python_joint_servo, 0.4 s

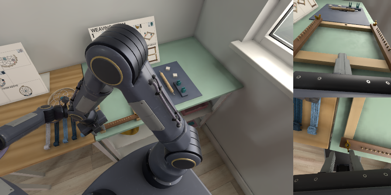R joints -47 46 -14 111 -10 36 39, 359 12 57, 0 0 -100, 9 -100 0, 35. L joints 21 72 29 79 20 51 60, 509 -23 31, -16 -90 -41, -98 18 0, 0. Torso joints 481. Base. Head -35 56. Camera 29 -41 703, 46 -32 -83, -57 -82 0
right.servo_j([-0.812, 0.803, -0.252, 1.941, -0.175, 0.625, 0.675])
right.gripper.move(0.035)
left.servo_j([0.358, 1.251, 0.509, 1.380, 0.349, 0.884, 1.049])
left.gripper.move(0.000)
torso.move(0.481)
base.move(0.000, 0.000, 0.000)
head.move(-0.610, 0.976)

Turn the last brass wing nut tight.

right.servo_j([-0.821, 0.862, -0.232, 1.835, -0.157, 0.680, 0.688])
right.gripper.move(0.034)
left.servo_j([0.348, 1.250, 0.478, 1.379, 0.325, 0.866, 1.060])
torso.move(0.480)
head.move(-0.608, 0.976)
